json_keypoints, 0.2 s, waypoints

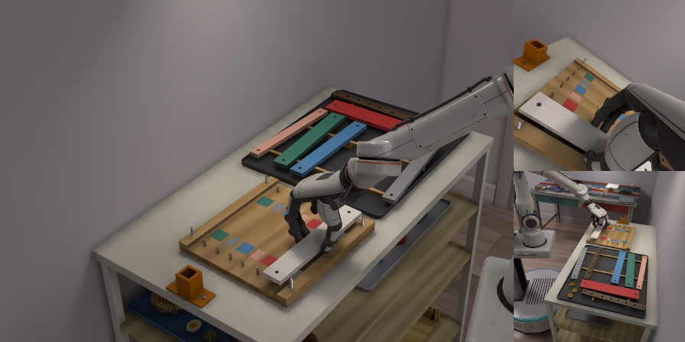R 540 75 58, 3 0 -100, 94 -34 3, 43, tips 21 33 176, 34 97 178, 9 98 177, -15 61 80, -31 60 72. Base. Camera 121 1349 1132, 33 -77 -55, -93 -37 -4
{"arm": {"points": [535.5, 74.9, 178.1, 510.0, 85.9, 57.2, 569.2, 64.4, 59.2], "thumb": [21.4, 33.0, 176.4], "index": [34.5, 97.0, 178.3], "middle": [9.4, 97.6, 177.5], "ring": [-14.6, 60.5, 79.5], "little": [-31.2, 59.6, 72.3]}, "base": [0.0, 0.0, 0.000]}

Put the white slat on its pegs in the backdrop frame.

{"arm": {"points": [535.1, 74.9, 172.5, 516.6, 83.3, 51.8, 562.1, 66.7, 53.4], "thumb": [22.5, 48.0, 173.4], "index": [33.6, 89.9, 176.9], "middle": [8.8, 90.3, 175.3], "ring": [-14.9, 61.0, 79.1], "little": [-30.4, 59.0, 72.1]}}
